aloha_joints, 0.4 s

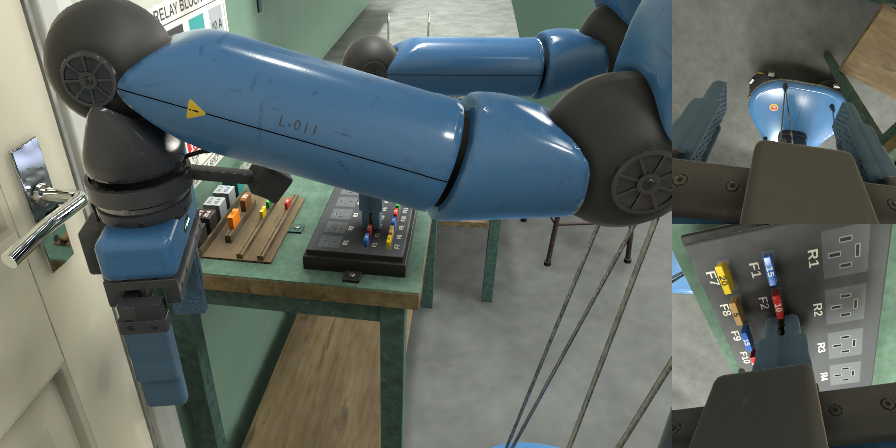R joints 0 -12 106 0 -93 -75, 363 -215 866, 1 0 -100, 97 -26 0, 4. L joints -5 21 87 0 -109 5, 558 171 988, 0 0 -100, 0 -100 0, 94. Torso joints 805. Base. Camera 438 538 1303, -2 -86 -51, -100 5 -4
[-0.092, 0.375, 1.520, 0.000, -1.895, 0.092, 1.00, -0.001, -0.207, 1.842, 0.002, -1.629, -1.307, 0.04, 0.805, 0.000, 0.000, 0.000]

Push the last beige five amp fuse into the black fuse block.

[-0.092, 0.375, 1.520, 0.000, -1.895, 0.092, 1.00, -0.001, -0.205, 1.839, 0.002, -1.629, -1.307, 0.17, 0.805, 0.000, 0.000, 0.000]
